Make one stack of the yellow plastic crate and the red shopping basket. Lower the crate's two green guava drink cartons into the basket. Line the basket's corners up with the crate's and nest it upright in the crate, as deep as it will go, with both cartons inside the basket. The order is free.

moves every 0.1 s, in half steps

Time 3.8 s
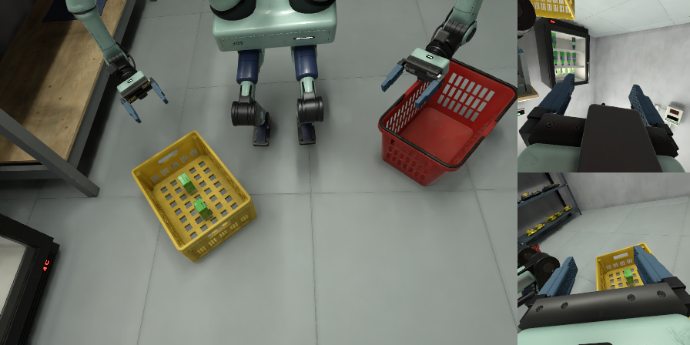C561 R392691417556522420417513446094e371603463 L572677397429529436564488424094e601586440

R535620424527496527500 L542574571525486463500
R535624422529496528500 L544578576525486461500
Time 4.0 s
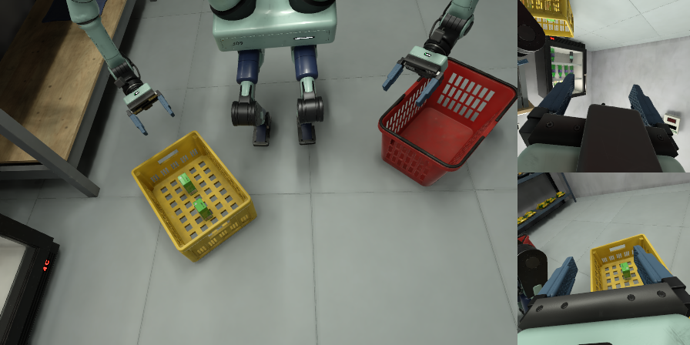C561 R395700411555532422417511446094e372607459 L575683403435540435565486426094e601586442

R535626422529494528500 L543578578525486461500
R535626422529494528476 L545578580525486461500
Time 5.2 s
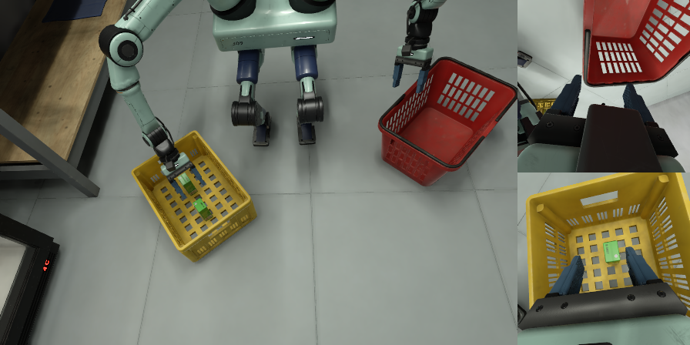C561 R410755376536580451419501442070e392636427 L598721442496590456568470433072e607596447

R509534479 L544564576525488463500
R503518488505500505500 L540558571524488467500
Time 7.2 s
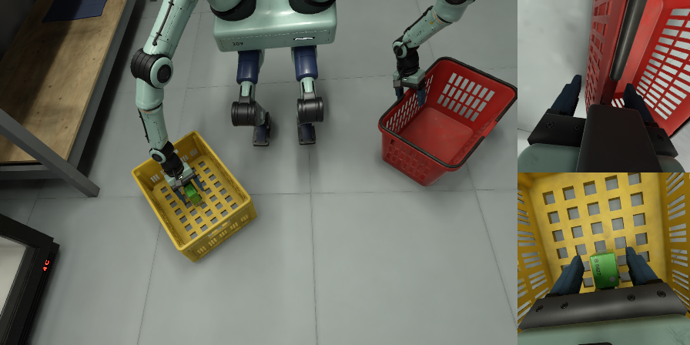C561 R401778383521593471419500442070e407653422 L613755455525593474566464434072e607631442

R500544496504500502500 L509536493e494530501
R502528496 L507522495e496520502
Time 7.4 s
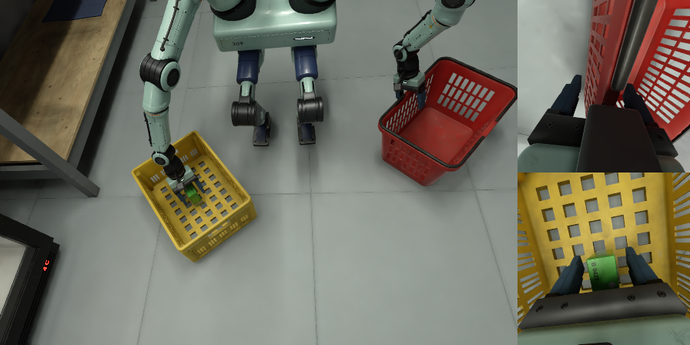C561 R402782383520594472419500442070e411658424 L614758454525593474566464434072e607633443

Le498510500
hold
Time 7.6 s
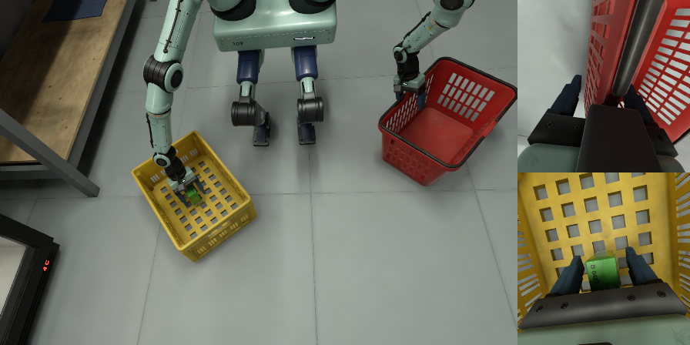C561 R402783383520594472419500442070e412661424 L614759454525593474566464434072e606634443

R500502498500500502469 L500502500500502500460
L500500500500502498460
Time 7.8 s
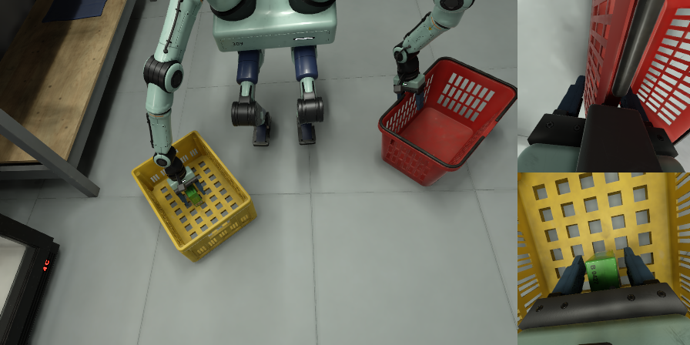C561 R402783382520594472419500442049e412661424 L614759454525593474565464434045e606635443

L500500500500500498460
L500500500500500500468
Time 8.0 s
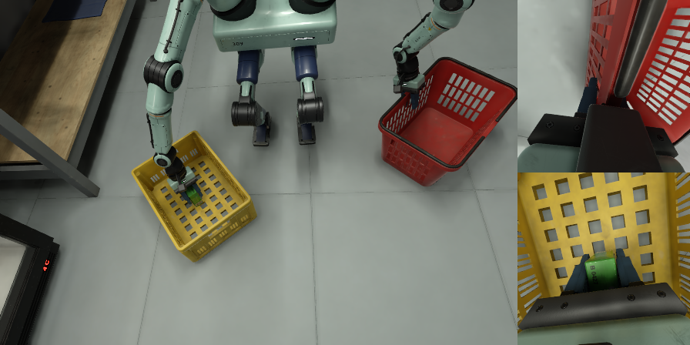C561 R402783382520594472419500442041e412661424 L614759454526593474565464434024e606635443

R500500500500500500497 L500498500
L500498500500500500500
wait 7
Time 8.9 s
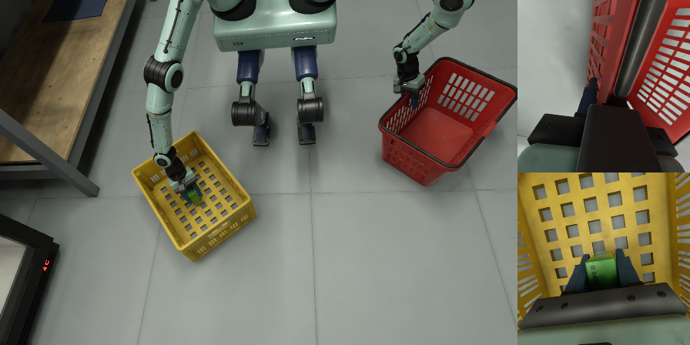C561 R402783382520594472419500442040e412661424 L614759454525593474565464433024e606635442

R502478498 L501484492500502500500
R504454496 L502470484498506498500
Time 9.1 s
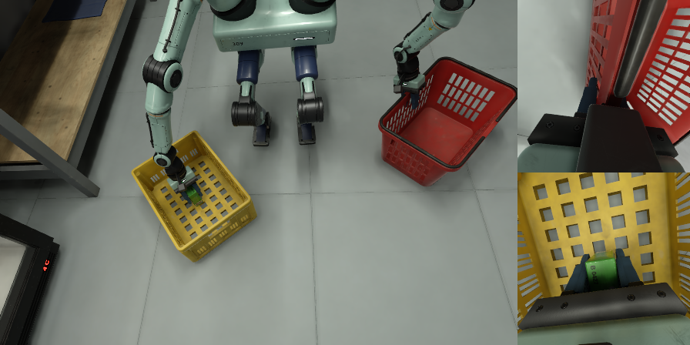C561 R402782383519594472419500442040e412660424 L614759454525594475566465433024e606634442

R509424493500498500500 L503452474498510498500
R511400493 L504438464495514495500
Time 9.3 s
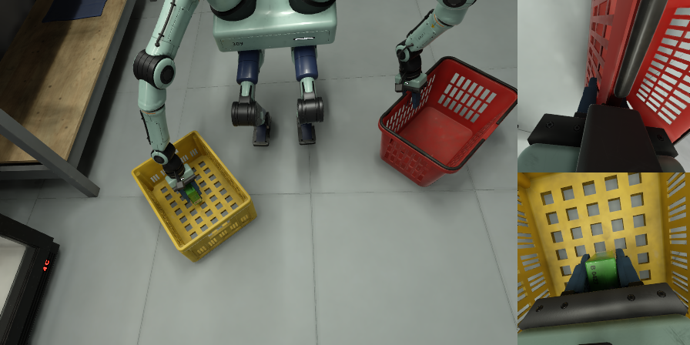C561 R402776382519594472419499442040e409653421 L614755452523594475564466431024e606631441

R517378494 L503420454493518493500e498428480
R519364492500496498500 L499412443493522493500e495416477
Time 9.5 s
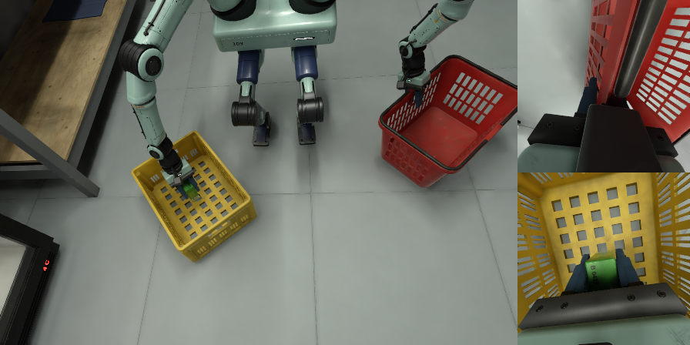C561 R403766381519594472419499441040e405642419 L614749448522594473560465428024e606626439

R521354492 L490406428493530495500
R519350492500496498500 L482406413494538497500
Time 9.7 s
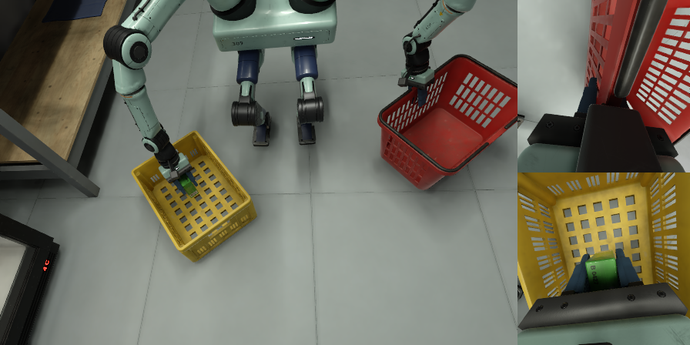C561 R405754380520594472420500440040e402630417 L613742442520594471553465423024e605618436

R519348492 L471404402494546497500
R519348492500496500500 L464406395495548495500
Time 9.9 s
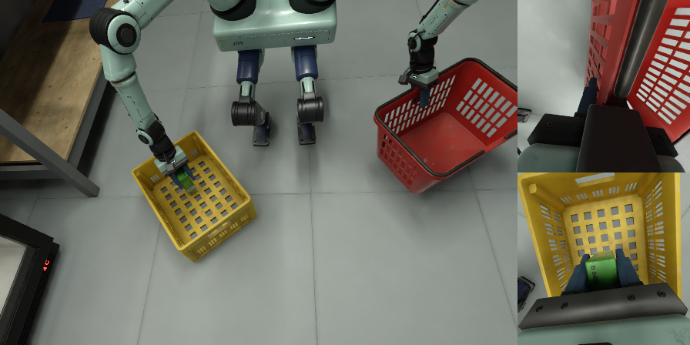C561 R406745380520594472420500440040e400618417 L612736437517594469546465418024e602609433

R519350492 L454406390493548495500
R519350492 L447410389492546497500e453402474
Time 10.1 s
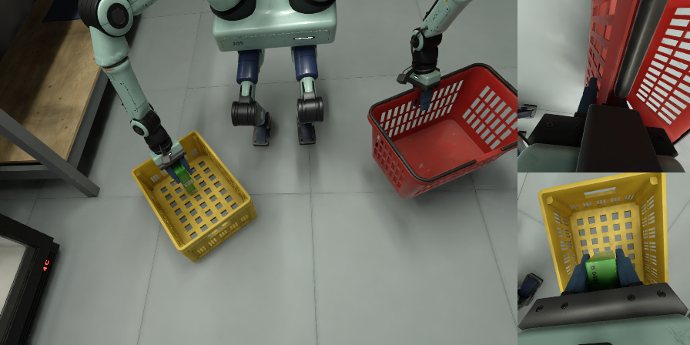C561 R408730379520594472421499439040e401606417 L607727426512594467531465411024e598601429

R517350492500498498500 L439412388492546499500
R517350492 L433416387492544499500
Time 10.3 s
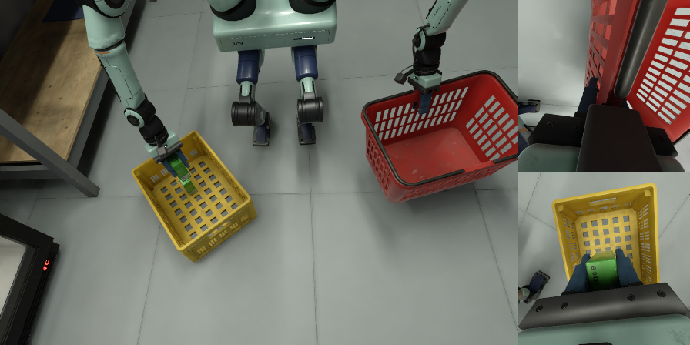C561 R410718378521594472421499438039e404595418 L602720417507594466519465408024e594593427

R517348492502498498500 L428418389492542499500
R517348492502498500500 L422424388492542499500
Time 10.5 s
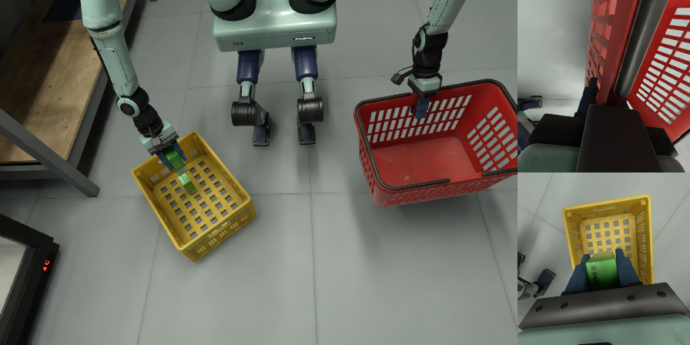C561 R411709378521594472422500438039e409584419 L598716410504594465510465407024e589586426

R519350490502496500500 L416432392492542499500
R521350488 L408440393492544499500
